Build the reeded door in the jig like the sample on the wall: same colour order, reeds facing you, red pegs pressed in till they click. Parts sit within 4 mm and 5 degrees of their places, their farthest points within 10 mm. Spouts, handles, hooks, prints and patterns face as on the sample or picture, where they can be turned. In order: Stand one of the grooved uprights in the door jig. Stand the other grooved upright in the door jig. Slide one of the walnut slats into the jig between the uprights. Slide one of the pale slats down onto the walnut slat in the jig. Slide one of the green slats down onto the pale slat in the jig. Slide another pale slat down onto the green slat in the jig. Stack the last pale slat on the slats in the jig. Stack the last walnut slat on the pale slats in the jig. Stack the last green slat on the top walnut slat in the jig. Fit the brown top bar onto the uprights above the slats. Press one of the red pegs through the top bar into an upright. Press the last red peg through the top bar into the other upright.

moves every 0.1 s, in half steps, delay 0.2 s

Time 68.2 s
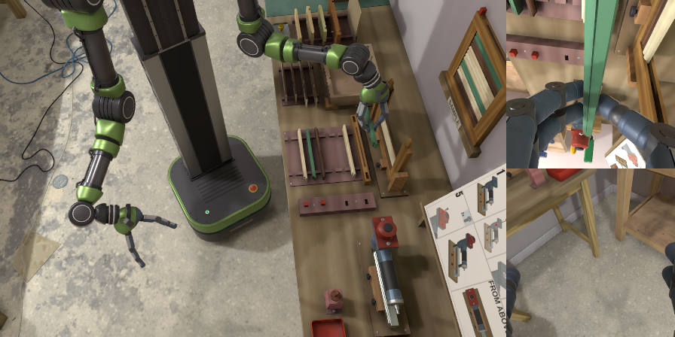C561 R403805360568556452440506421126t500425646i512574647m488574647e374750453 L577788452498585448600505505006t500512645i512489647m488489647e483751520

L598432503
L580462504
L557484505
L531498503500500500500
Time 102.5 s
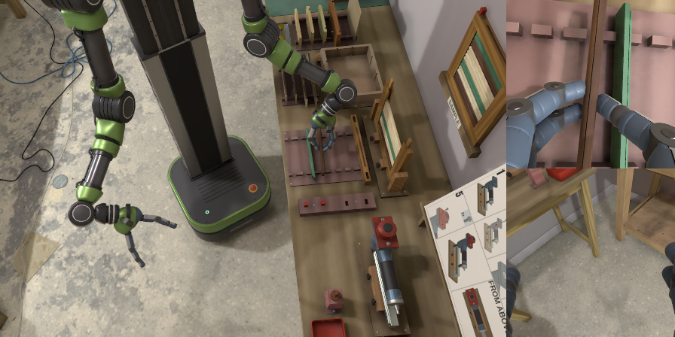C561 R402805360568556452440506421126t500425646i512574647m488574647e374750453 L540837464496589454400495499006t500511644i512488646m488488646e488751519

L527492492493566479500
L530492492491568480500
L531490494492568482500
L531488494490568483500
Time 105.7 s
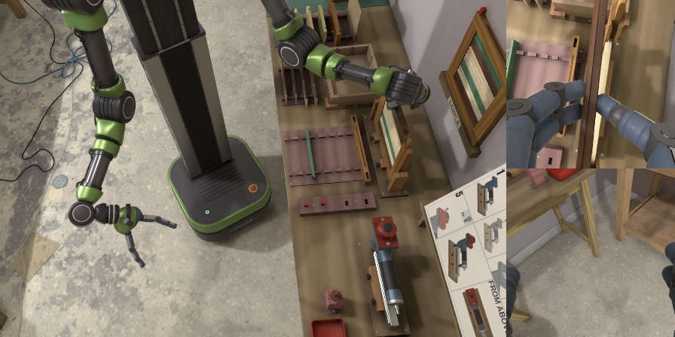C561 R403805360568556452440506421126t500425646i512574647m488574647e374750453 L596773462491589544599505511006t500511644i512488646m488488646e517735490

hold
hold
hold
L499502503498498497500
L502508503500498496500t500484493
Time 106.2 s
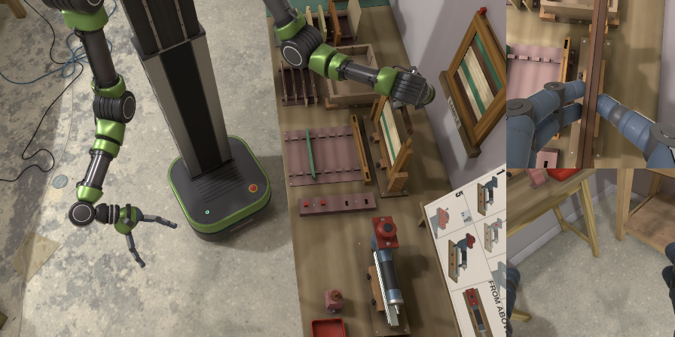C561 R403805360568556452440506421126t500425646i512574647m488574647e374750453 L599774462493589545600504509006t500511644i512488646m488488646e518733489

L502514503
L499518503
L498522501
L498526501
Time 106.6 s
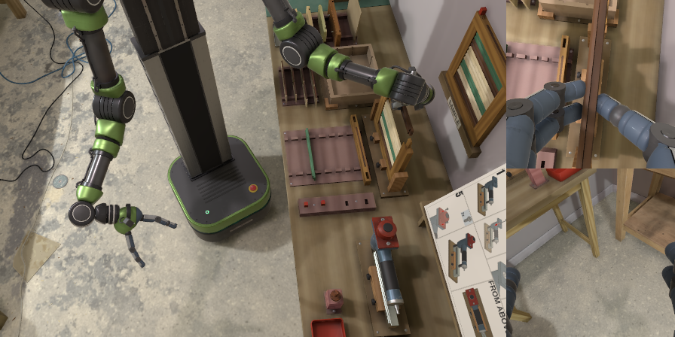C561 R403805360568556452440506421126t500425646i512574647m488574647e374750453 L599775462494589545600502509006t500511644i512488646m488488646e518734489

L499534503
L499538503
L499538503
L498536501
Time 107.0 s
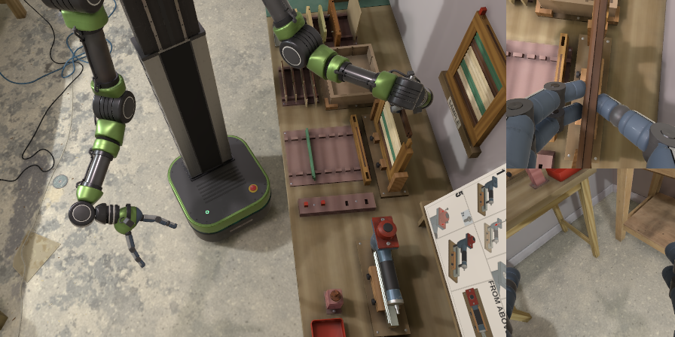C561 R403805360568556452440506421126t500425646i512574647m488574647e374750453 L599779462494589545600502509006t500511644i512488646m488488646e518734490

L498544501
L498556501
L497566504
L499566503
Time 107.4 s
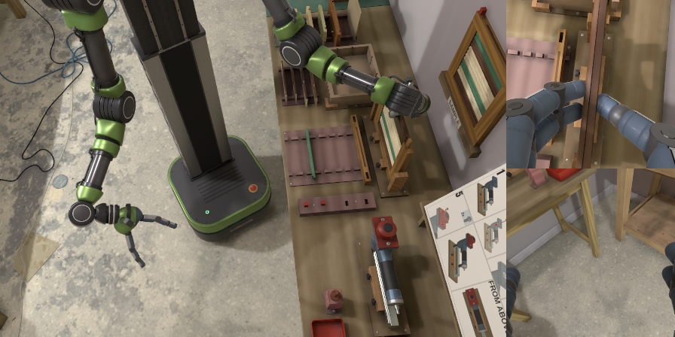C561 R403805360568556452440506421126t500425646i512574647m488574647e374750453 L599786462494589545600502509006t500511644i512488646m488488646e518734490

L498554501
L498536501499500498500
L498518501
hold
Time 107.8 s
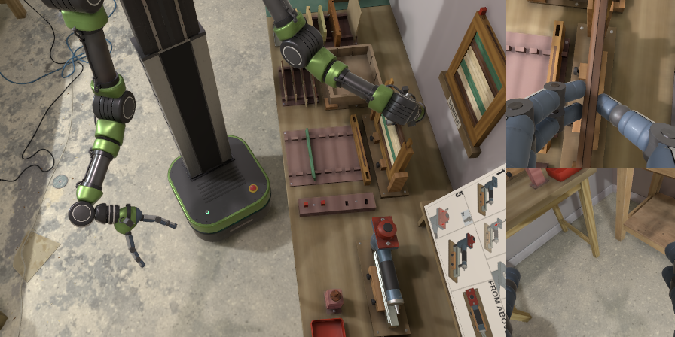C561 R403805360568556452440506421126t500425646i512574647m488574647e374750453 L599797462494589545600502509006t500511644i512488646m488488646e519733489

hold
L497500504
hold
hold
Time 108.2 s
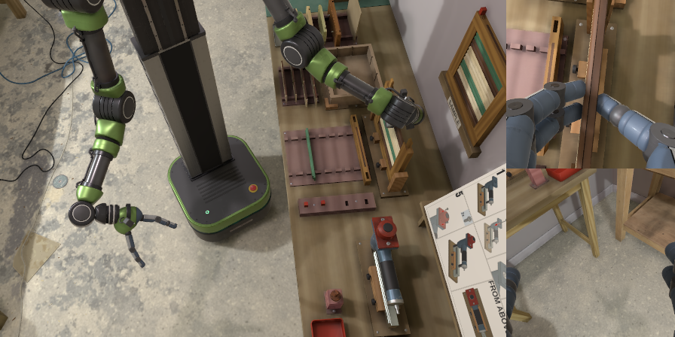C561 R403805360568556452440506421126t500425646i512574647m488574647e374750453 L599799462494589545600501509006t500511644i512488646m488488646e519733489

Lt500492497i500509497m500509497
Lt500501500i500501500m500501500
Lt500501500i500499500m500499500
Lt500502500i500497500m500497500
Lt500502500
hold
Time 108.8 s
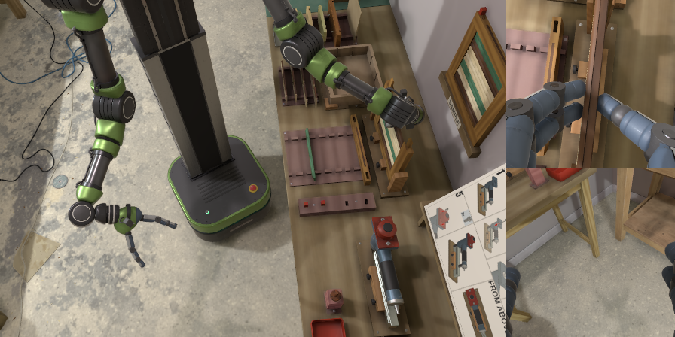C561 R403805360568556452440506421126t500425646i512574647m488574647e374750453 L599799462494589545600501509009t500514645i512488647m488487646e519733489

Lt500501500i500498500
Lt500502500m500499500
L498492501t500502501m500499500
L498480501t500502501i500499500m500499500
L494466501m500499500
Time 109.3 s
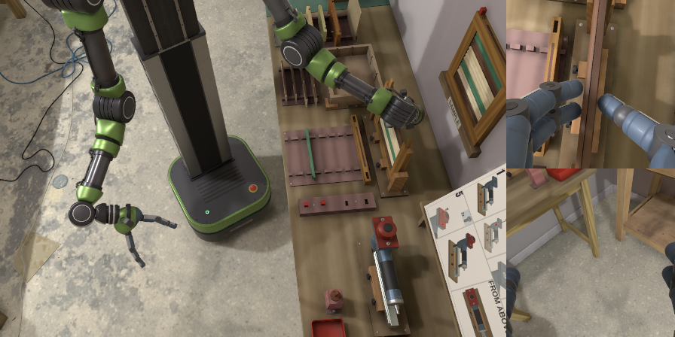C561 R403805360568556452440506421126t500425646i512574647m488574647e374750453 L599799462494589545600502509014t500516645i512484646m488485646e519733489

L488452502497500499500t500501500
L471458502490500499500
L448476501483500498500
L420506501474500498500
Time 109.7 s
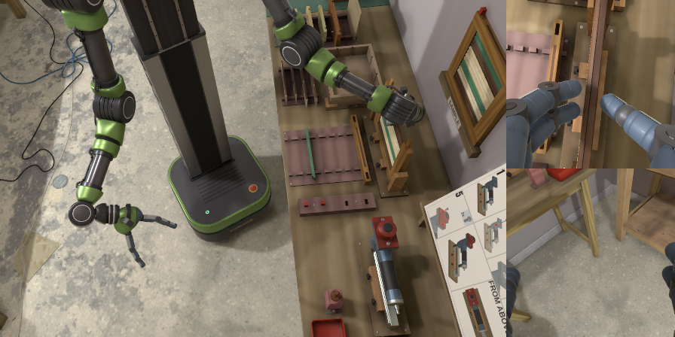C561 R403805360568556452440506421126t500425646i512574647m488574647e374750453 L599795462495589545600501509017t500518645i512483647m488484646e517734490

L398530502466500496500
L386550501460500497500
L382560502457500496500
L384568501455502497500
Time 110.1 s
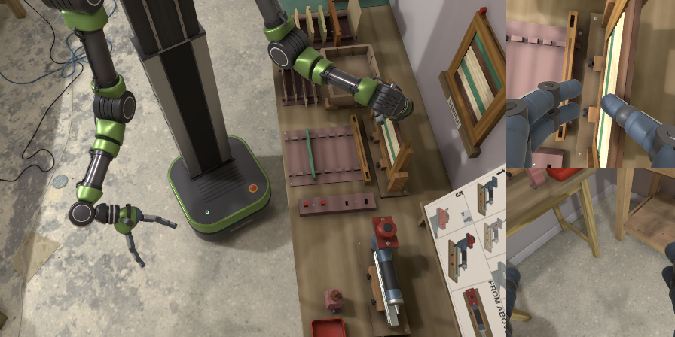C561 R403805360568556452440506421126t500425646i512574647m488574647e374750453 L588794461496594533600501509017t500518645i512483647m488483646e507742497

L386574501454502496500
L389580502454502496500
L391584501454500496500
L391584501455500497500
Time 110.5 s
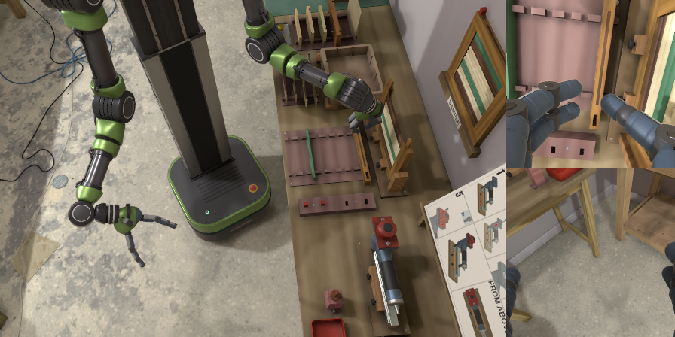C561 R402805360568556452440506421126t500425646i512574647m488574647e374750453 L569805460499600509600500508017t500518645i512483647m488483646e488750512

L391584501453502498500
L389580502452502497500
L389578502452502497500
L395576501458502498500
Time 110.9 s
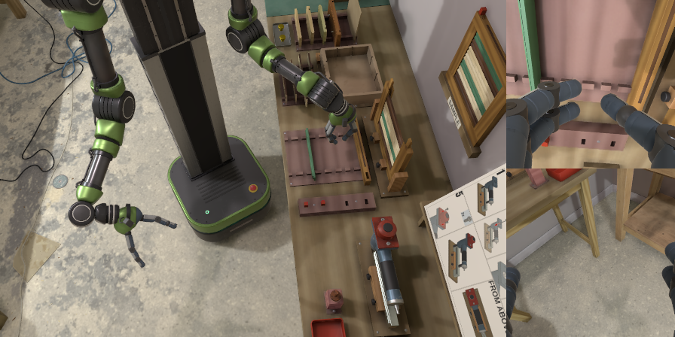C561 R402805360568556452440506421126t500425646i512574647m488574647e374750453 L552819459502599484600500508017t500518645i512483647m488483646e472751527

L412576503465502499500
L436570501474502498500
L462558501
L482538501
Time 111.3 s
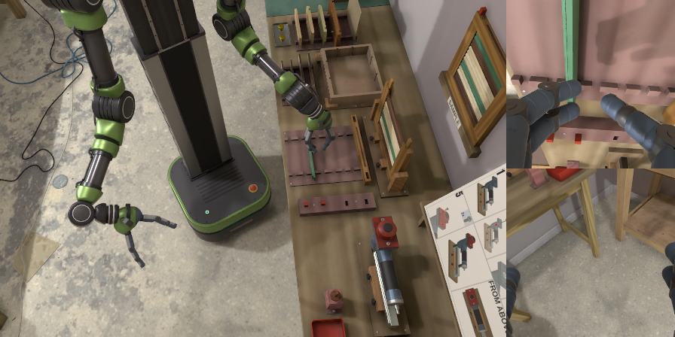C561 R402805360568556452440506421126t500425646i512574647m488574647e374750453 L534831458504592461600499507017t500518645i512483647m488483646e461749539

hold
L498506501498500501500
hold
L499500503
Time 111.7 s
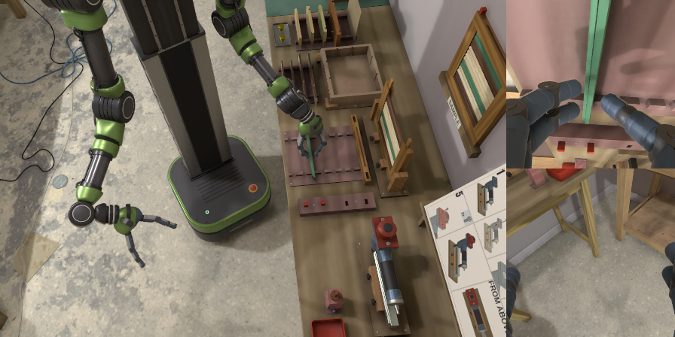C561 R403805360568556453440506421126t500425646i512574647m488574647e374750453 L530839458504589455600499506017t500518645i512483647m488483646e461749541

hold
hold
L501508502t500497499i500503499m500503499
L503518501t500498500i500502500m500502500
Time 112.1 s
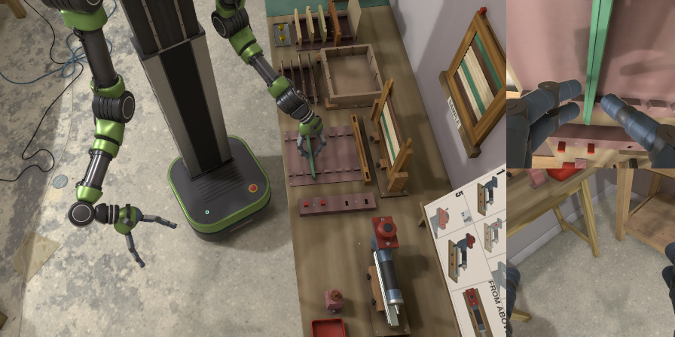C561 R402805360568556452440506421126t500425646i512574647m488574647e374750453 L529840458504589454600499506017t500518645i512483647m488483646e461749541

L504526503501500502500t500496499i500503499m500503499
L502530503t500492497i500506498m500506498
L499526503t500499500i500501500m500501500
L499522503t500498500i500502500m500502500
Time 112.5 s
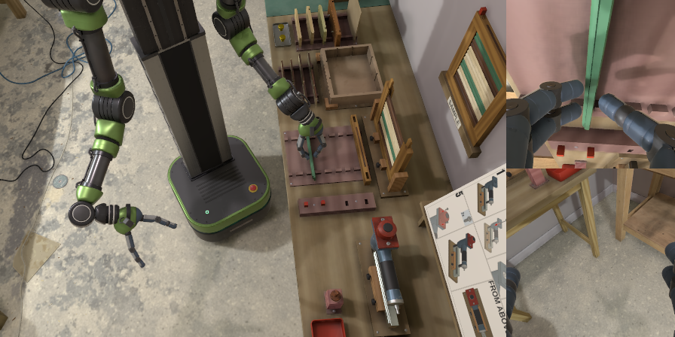C561 R402805360568556453440506421126t500425646i512574647m488574647e374750453 L530842458503589454600499506013t500516645i512485646m488485646e462749539

L499514503t500504502i500498501m500497501
Lm500498501
Lt500503502m500498501
Lt500501501
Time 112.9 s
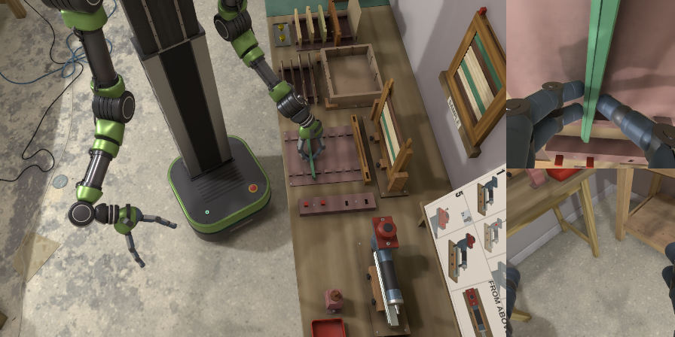C561 R402805360568556452440506421126t500425646i512574647m488574647e374750453 L530846458503589454600500506010t500514645i512487646m488487646e463750538

hold
Lt500499499
hold
L501500502
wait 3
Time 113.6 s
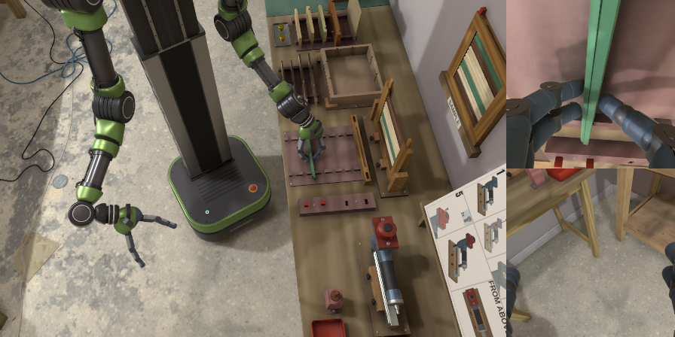C561 R402805360568556452440506421126t500425646i512574647m488574647e374750453 L530846458503589455600500506013t500516645i512485646m488485647e463750538

Lt500495500i500505500m500505500
L501500502
Li500505500m500506500
Lt500499499i500501499m500502499
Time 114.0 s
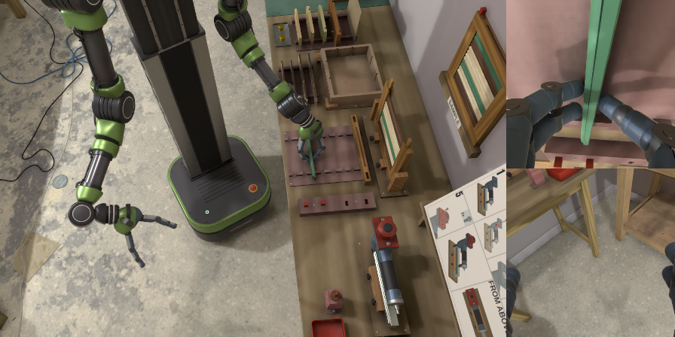C561 R402805360568556452440506421126t500425646i512574647m488574647e374750453 L530846458503589455600500506010t500514645i512487647m488487647e463750537

L501500502t500491496i500506497m500507497
Lt500483492i500512495m500513494
Lt500479489i500516493m500517492
Lt500482491i500514494m500515493
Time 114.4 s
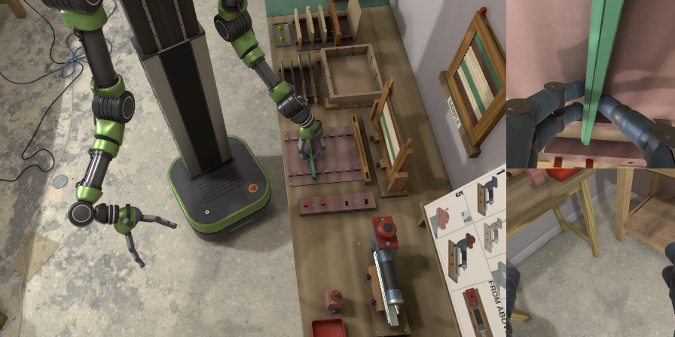C561 R402805360568556452440506421126t500425646i512574647m488574647e374750453 L530846458503589455600500506007t500513645i512488646m488488647e463750537

L499492503t500487494i500511496m500512495
L499480503
L501460502
L505434502
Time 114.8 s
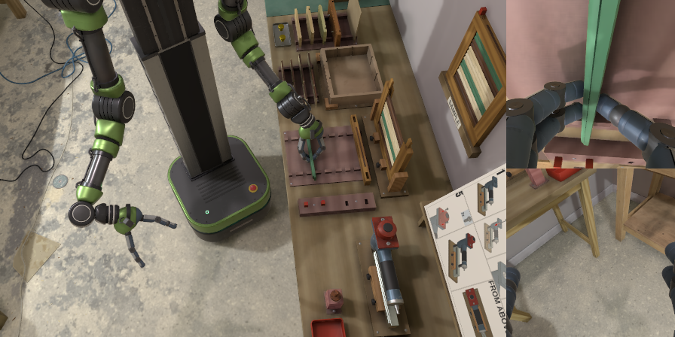C561 R402805360568556452440506421126t500425646i512574647m488574647e374750453 L530846458503589455600500506006t500512645i512488646m488488647e463750537

L523414501
L551404501499500503500t500486494i500512495m500513495
L578402500t500484493i500514494m500514494
L598404498500500504500t500482491i500515493m500516493
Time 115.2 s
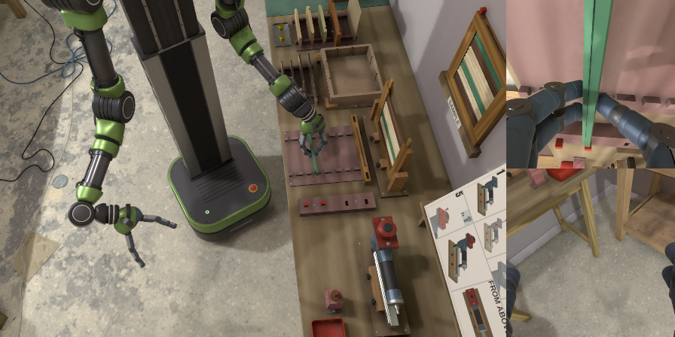C561 R402805360568556452440506421126t500425646i512574647m488574647e374750453 L532835458503589455600500507006t500512645i512488646m488488647e461749540

L606404498500500504500t500481491i500516493
L609404499500500504500m500517492
L607404500
L606404501499500503500t500487494i500512495m500513494
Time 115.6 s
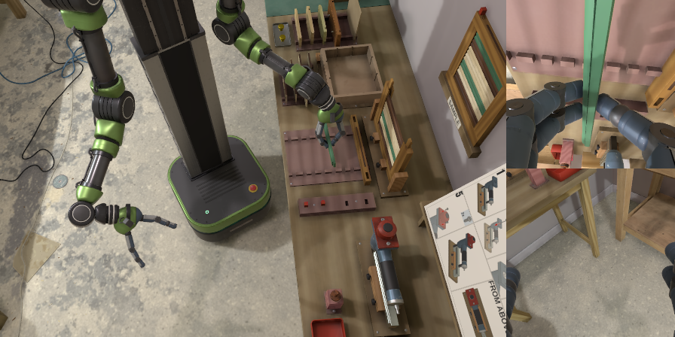C561 R402805360568556453440506421126t500425646i512574647m488574647e374750453 L547820458501589454600503507006t500511644i512488646m488488647e462750535

L604402502500500504500i500511495m500512495
L603400500500500504500
L601398501500500504500
L598396500
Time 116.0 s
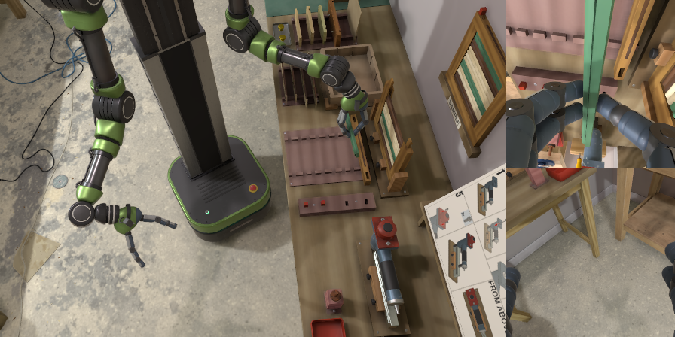C561 R402805360568556452440506421126t500425646i512574647m488574647e374750453 L565804458499589454600505507006t500512645i512488646m488488647e471751526

L597394501500500504500
L595392498
L594400500500500504500
L593414499
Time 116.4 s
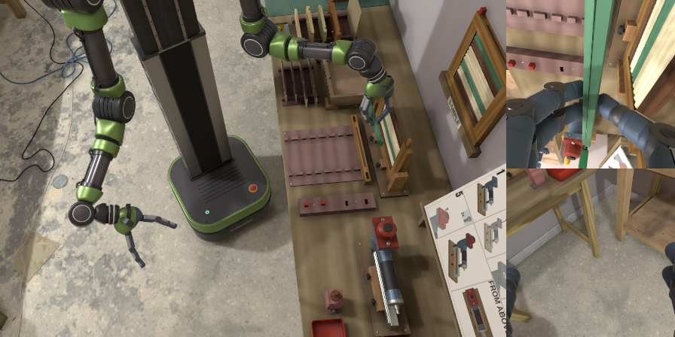C561 R403805360568556452440506421126t500425646i512574647m488574647e374750453 L581787458497589454600507507006t500512645i512488646m488488647e486751519

L583440502
L565468503
L541490504
L520500503
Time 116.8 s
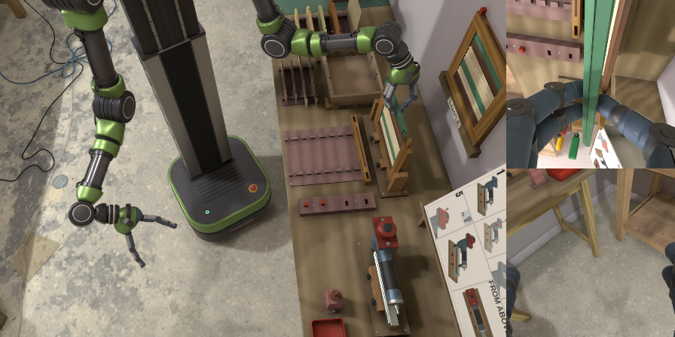C561 R403805360568556452440506421126t500425646i512574647m488574647e374750453 L596774458495589454599509507006t500512645i512488646m488488647e502747513

hold
hold
hold
hold
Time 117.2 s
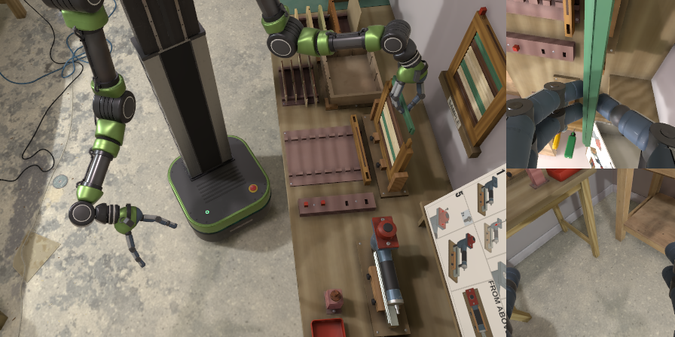C561 R403805360568556452440506421126t500425646i512574647m488574647e374750453 L600774458495589454599509507006t500512645i512488646m488488647e507745512

hold
L498498501
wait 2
L497498502500502500500
L497498502500504500500
L497498502502506499500
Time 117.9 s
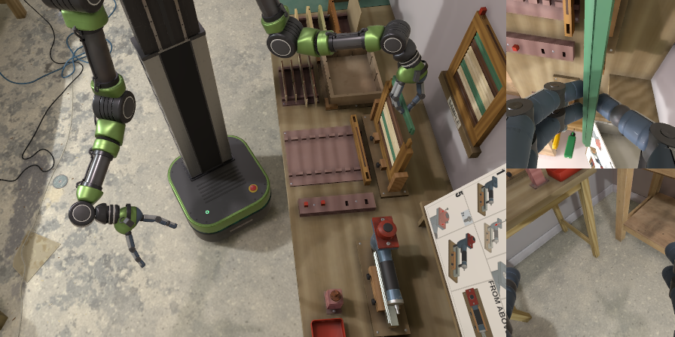C561 R403805360568556452440506421126t500425646i512574647m488574647e374750453 L600774458495589454599509507006t500512645i512488646m488488647e507745512

L497496502
hold
hold
L498498501
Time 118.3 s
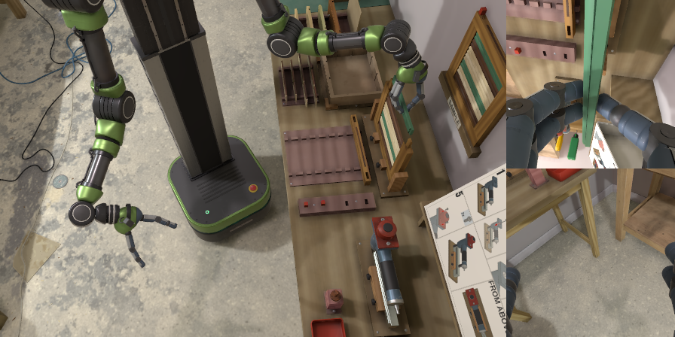C561 R403805360568556452440506421126t500425646i512574647m488574647e374750453 L600774458494589455600509504006t500512645i512488646m488488647e507745512

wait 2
L498502501501502497500
L498508501502502495500
L498514501t500488495
L498518501
L498522501
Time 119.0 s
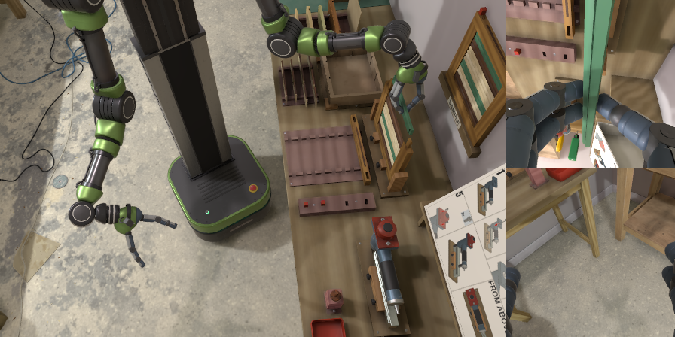C561 R403805360568556452440506421126t500425646i512574647m488574647e374750453 L599774458495589455600508503006t500512645i512488646m488488647e507745512

L498526501
L498534501
L497540502
L497540504
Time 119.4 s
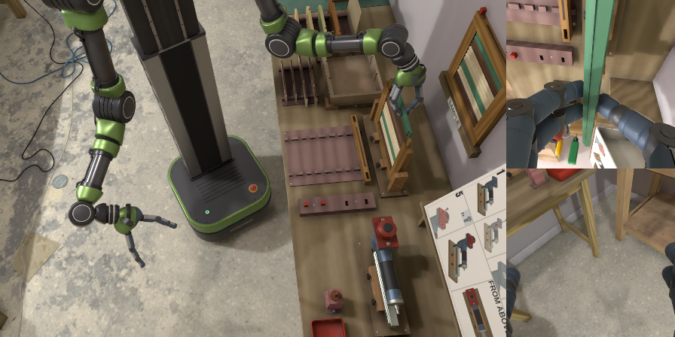C561 R403805360568556452440506421126t500425646i512574647m488574647e374750453 L600778457496590456600506503006t500512645i512488646m488488647e506746512

L497536504
L499538503
L498546501
L498542501
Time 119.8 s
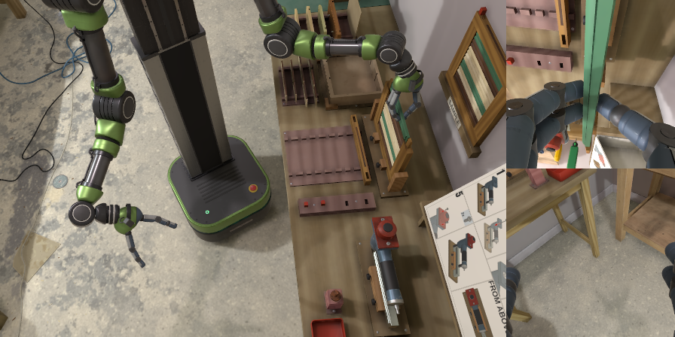C561 R403805360568556452440506421126t500425646i512574647m488574647e374750453 L599785458496590456600506503006t500512645i512488646m488488647e504746513

L498532501
hold
hold
L499500503
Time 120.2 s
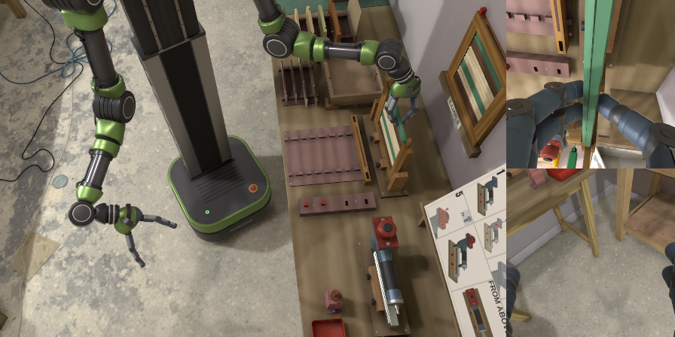C561 R403805360568556452440506421126t500425646i512574647m488574647e374750453 L599791458496590456600506503006t500512645i512488646m488488647e504746513

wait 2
Lt500491496i500509496m500509496
Lt500497499i500503499m500503499
Lt500501500i500499500m500499500
L498500501t500502500i500498500m500498500
Lt500503500i500497500m500497500
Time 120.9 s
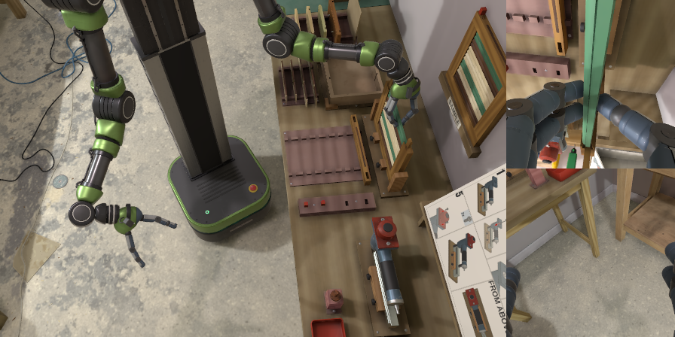C561 R403805360568556452440506421126t500425646i512574647m488574647e374750453 L600792458496590456600506503009t500513645i512487646m488487647e504746513

Lt500504500i500496500m500496500
Lt500505500i500495500m500495500
hold
hold
hold
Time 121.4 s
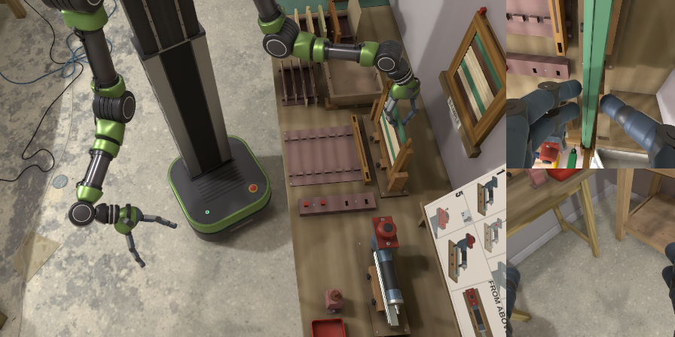C561 R403805360568556452440506421126t500425646i512574647m488574647e374750453 L599793458496590456600506503018t500518645i512483646m488483647e504746513

L498496501
L498486501
L497474502
L490456503499500498500
L479448507498500497500
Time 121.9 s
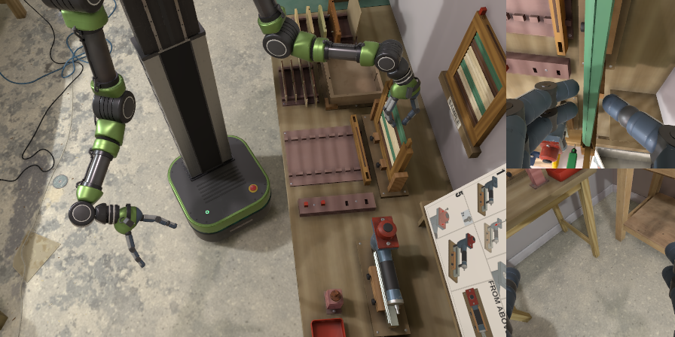C561 R403805360568556452440506421126t500425646i512574647m488574647e374750453 L599792457496590456600506503021t500520645i512481646m488481647e504746513

L452462513496500493500
L428488519495502491500
L412528526491502489500
L411562533490504487500
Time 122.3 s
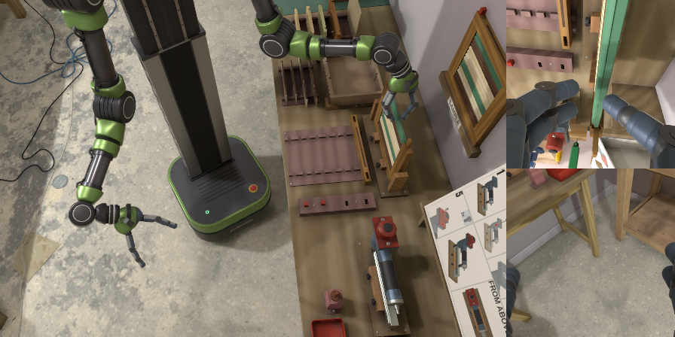C561 R403805360568556452440506421126t500425646i512574647m488574647e374750453 L595785458498589455600504503021t500520645i512481646m488481647e501747514

L427594538490504490500
L447612541491504491500
L467624539491502496500
L477630538
